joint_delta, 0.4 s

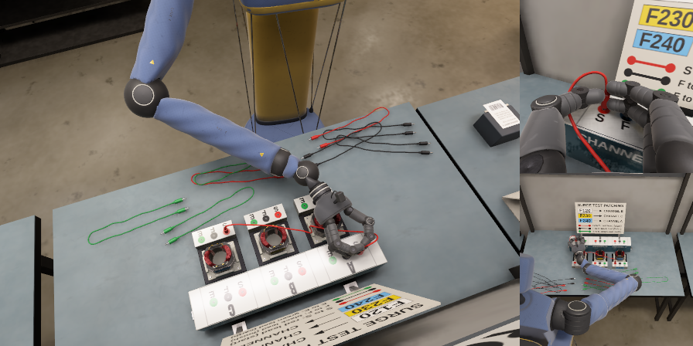R joints 56 32 -98 92 38 -30 144, 952 25 126, 91 41 -10, 42 -91 9, 2, tips 0 -14 159, 15 9 160, -15 12 161. Torso joints 860. Base. Camera 1130 -240 992, -46 2 -89, 14 99 -5

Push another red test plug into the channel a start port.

R496494491485508508504498t500515491i500490494m500486492 B500500500
